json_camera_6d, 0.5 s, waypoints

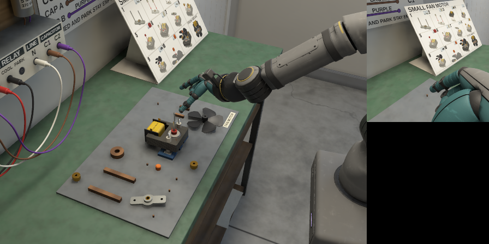R -2 -62 1003, -78 49 39, 1 -62 79, 61, tips 13 -11 103, 13 89 104, 5 36 62. Base. Camera 1608, 3 -77 -63
{"arm": {"position": [-0.002, -0.062, 1.003], "rotation": [-0.628, -0.616, -0.476, 0.010, -0.618, 0.786], "gripper": 0.061, "thumb": [0.013, -0.011, 0.103], "index": [0.013, 0.089, 0.104], "middle": [0.005, 0.036, 0.062]}, "base": [0.000, 0.000, 0.000]}

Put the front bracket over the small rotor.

{"arm": {"position": [-0.103, 0.027, 0.872], "rotation": [-0.556, -0.537, -0.634, -0.524, -0.366, 0.769], "gripper": 0.060, "thumb": [0.013, -0.011, 0.104], "index": [0.013, 0.089, 0.104], "middle": [0.005, 0.037, 0.062]}, "base": [0.000, 0.000, 0.000]}
